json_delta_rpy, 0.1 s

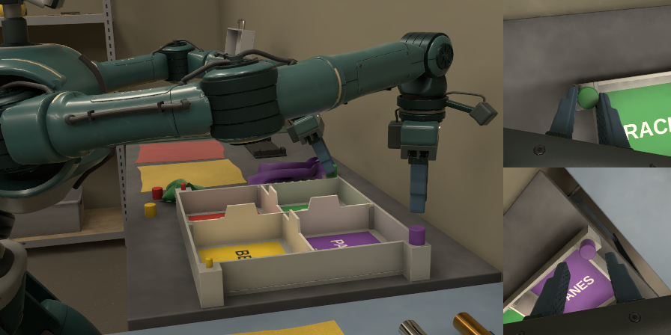R 601 -252 125, 0 1 -100, -50 -87 -1, 43. L 596 142 78, 39 -14 -91, -34 -94 0, 23. Base. Camera 203 -1032 401, 18 95 -25, 98 -20 -4

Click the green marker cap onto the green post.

{"left": {"position": {"x": -0.1, "y": 0.0, "z": -1.0}, "rotation": {"roll": 0.0, "pitch": -0.2, "yaw": -0.1}, "grip": 0.38}}
